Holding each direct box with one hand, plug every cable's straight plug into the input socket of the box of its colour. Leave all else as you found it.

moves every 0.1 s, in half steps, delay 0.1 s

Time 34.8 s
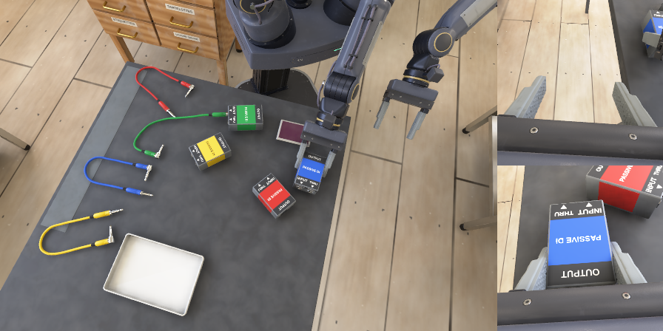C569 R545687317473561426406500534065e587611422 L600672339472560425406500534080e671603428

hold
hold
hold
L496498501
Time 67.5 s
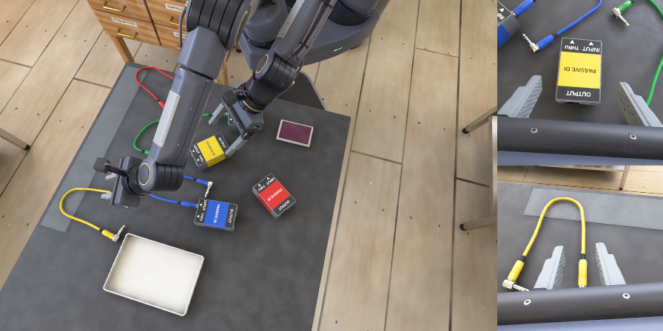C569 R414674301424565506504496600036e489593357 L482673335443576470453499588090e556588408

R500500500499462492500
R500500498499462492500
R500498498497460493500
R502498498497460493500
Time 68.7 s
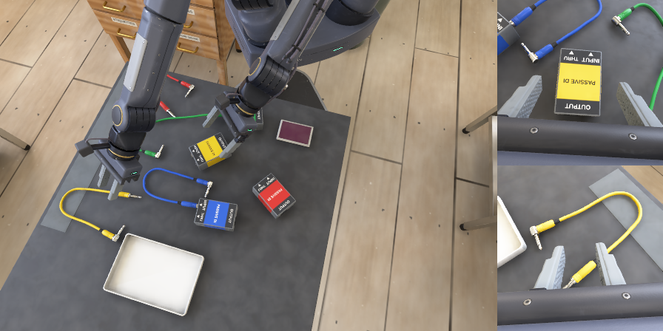C569 R414675299454572447428505570036e474577375 L480673333443576470453499588090e553591408

R505498503496472499500
R502494502496478499500
R504496501496478499500e468508522
R503496504496474499500
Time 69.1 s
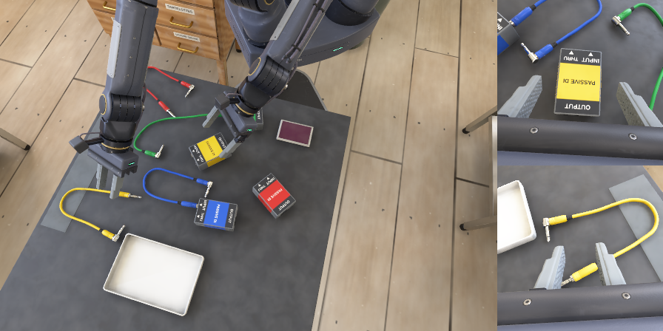C569 R414674298468570436415509553036e459578386 L480673333443576470453499588090e554591408

R513500504495464497500
R507500507495462497500
R503498504494460499500
R505498503494460501500
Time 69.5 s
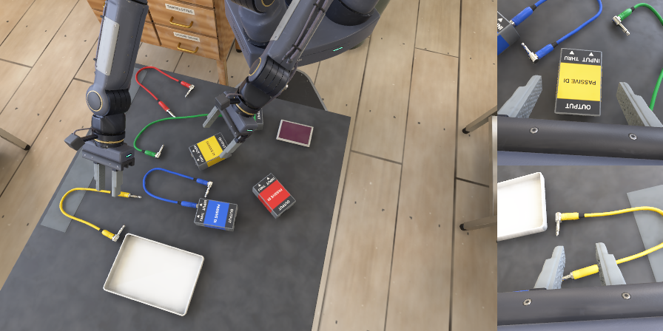C569 R415674299483568429406511533036e457579387 L480673333443576470453499588090e554591408

R505498503492460501500
R505496505492460501500
R505496505494460501500
R505496505494462503500
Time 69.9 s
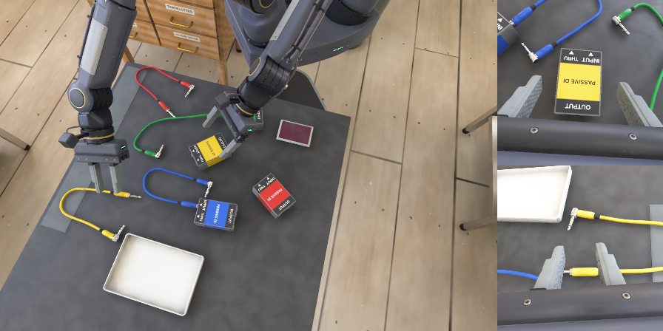C569 R416674299504565424401511504036e452584388 L480673333443576470453499588090e554591408

R507496505494460503500
R505496505494460503500
R503496507495462505500
R503498507495460505500
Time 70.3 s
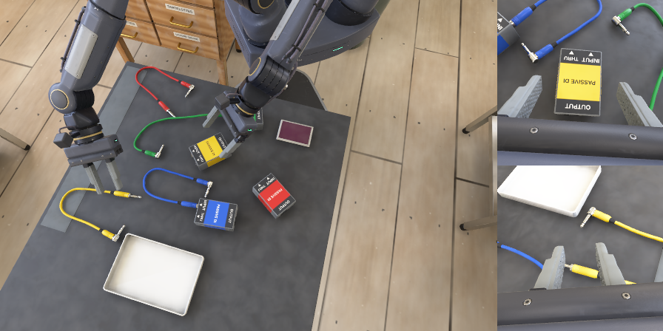C569 R416674299524562425403509477036e448589386 L480673333443576470453499588090e554591408

R503498507495460505500
R505498507495462507500
R505498507495464507500
R503496507495468505500
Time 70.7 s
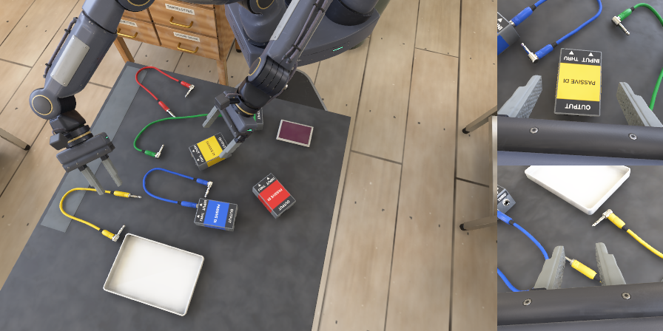C569 R417674301541561433413504451036e444597384 L480673333443576470453499588090e554591408

R501498508497476505500
R501498506498488502500
hold
hold
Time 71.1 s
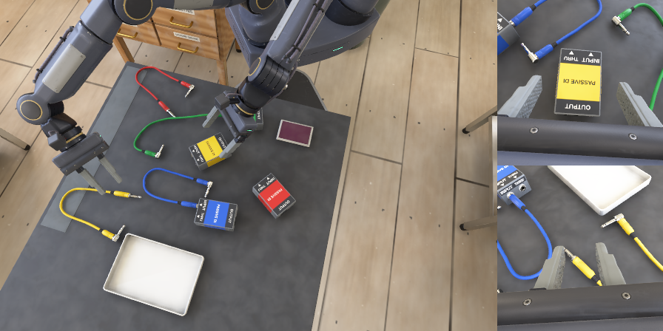C569 R417674302550561439423500436036e442603383 L480673333443576470453499588090e554591408

R502496502500500500500
R502496502500500500512
R502504502 L500506502500500498500
R504516499 L498516502
R506534497498498502500 L496534501500498498500
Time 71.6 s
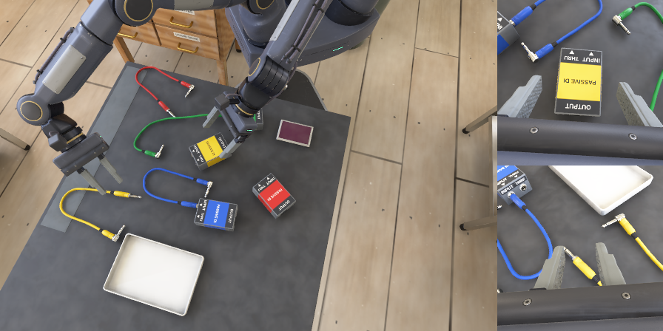C569 R417675302551561439423500436040e442604382 L480674333443577470453500588090e553591408

R505546495 L493546497500498498500
R506550497500498502500 L493552497
R504548497 L493548497
R504536499 L496536499
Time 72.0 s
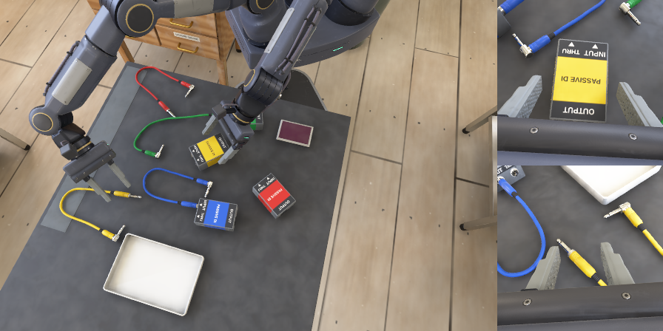C569 R418686300551562440424499435048e441611380 L478684332444577470452500588090e550599405

R502524502 L498522500
R502508502 L501510504
hold
hold
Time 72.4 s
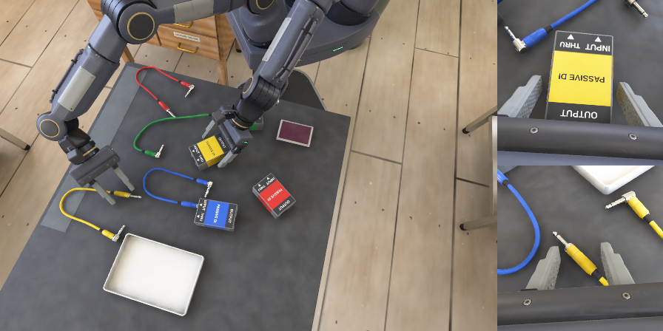C569 R418689300551562440424499435048e441613380 L477688332444577470452500588090e550601404

L502498502
R501498504500500500460 L502498502500500500460
R501498504500500500460 L502498502500500500460
R501498504500500500460 L500498502500500500460
hold
R502496502500500500460
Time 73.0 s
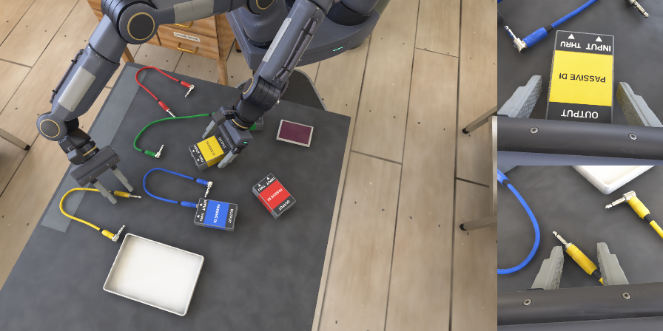C569 R418689300551562440424500435033e441613380 L477688332444577470452500588083e550601404

L503498504498500500460
L502498502498500500490
L502498502500500500490
L502498502500500500490
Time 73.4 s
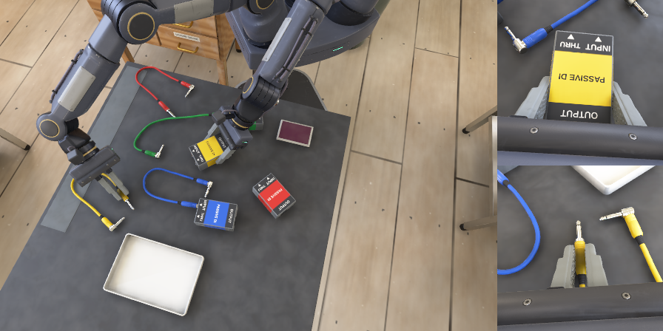C569 R418689300551562440424500435011e441613380 L477688332444577469452500588065e550601404

hold
hold
R500486502 L503490504
R502470502 L503480504
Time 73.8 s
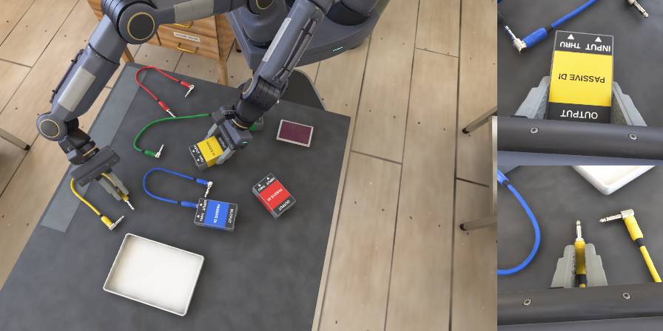C569 R418689300551562440424500435011e441613380 L477688332444577470452500588065e550601404

R505448503498498500500 L500468502498504500500
R508432509498494500500 L502464502498510500500
R516438521500486500500 L507470503500518502500
R529458537500476500500 L509482502500524502500
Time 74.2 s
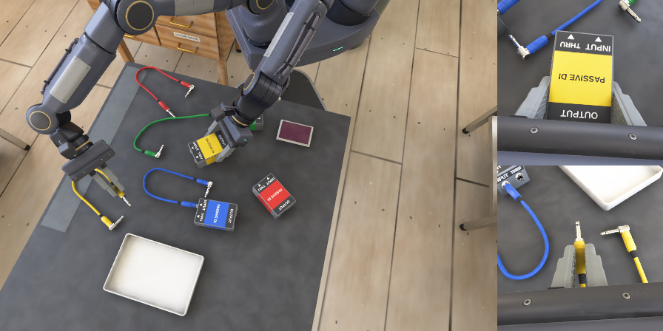C569 R419679300552562441426499433011e442608381 L478683332443577472456501590065e551599405

R542480553500468500500 L509492502500528502500
R546492561500462500500 L507498505500528500500
R549496564500460500500 L507496503498528500500
R549500566502460498500 L507496503498528500500
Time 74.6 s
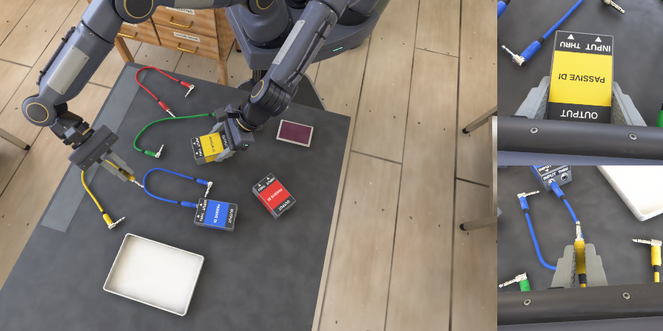C569 R427675311564562455443499418011e443602383 L479682332439577484475500597065e556601400

R549498566502460498500 L509496504500528502500
R547500567500458500500 L511496504500526502500
R547498567500458500500 L509498502500524502500
R547498565500460500500 L507496503500520500500
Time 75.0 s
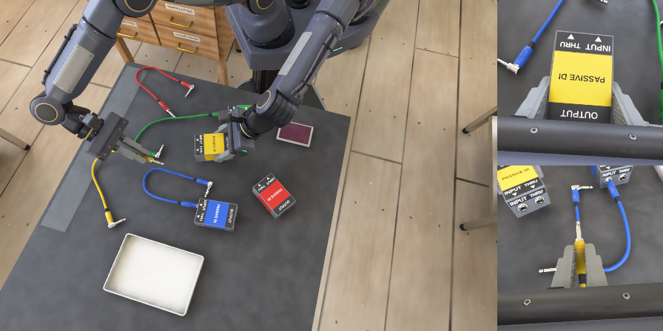C569 R437675324574562474468499405011e444599384 L481682332437577496494500600065e559606395

R546502563502462500500 L505500503500514500500
R545506557502464500500 L503504504
R545514543500474500500 L503516504500502502500
R541522525500484500500 L501524504
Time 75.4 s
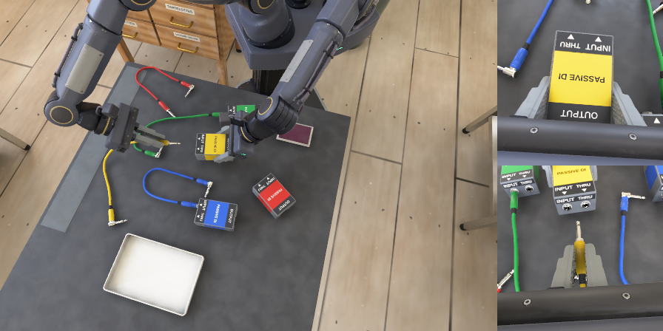C569 R446677335578562495493500400011e446595383 L481683333437577501502500600065e560610393

R532524510 L502524502
R525520505 L500516502
R513512504 L502506502498500500500
hold
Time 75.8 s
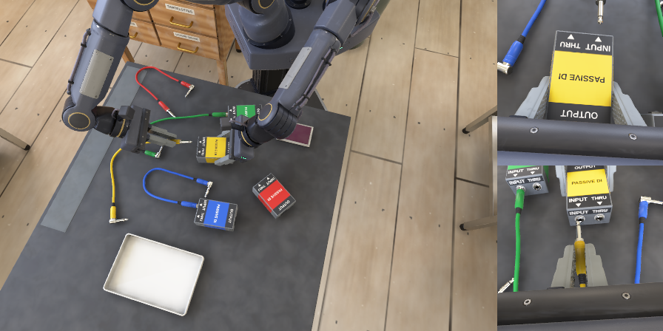C569 R452681337579562498498500400011e448595382 L481688332436577502502500600065e560613393

hold
hold
R506512499500502498500
R512526498500504498500
R514522499
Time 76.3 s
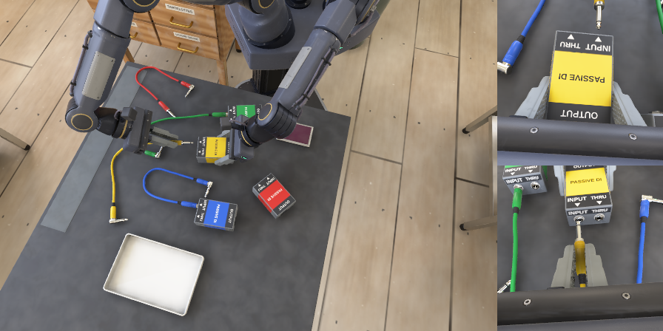C569 R453684337579561498497500400011e448595382 L481688332436577501502500600065e560613393

R513506502
R516498501
R521496502
R529496501
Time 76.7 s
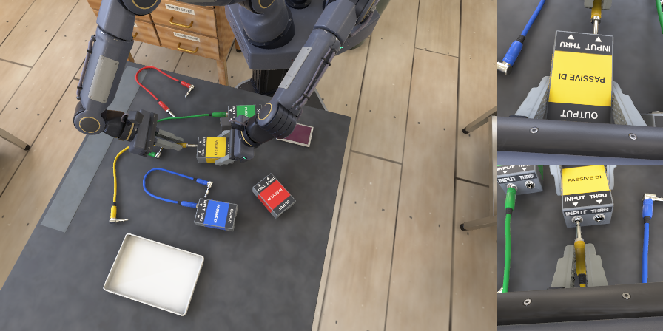C569 R456686337579561497496500400011e448596381 L481688332436577501502500600065e560613393

R537498501
R543498502
R547498501
R543498500
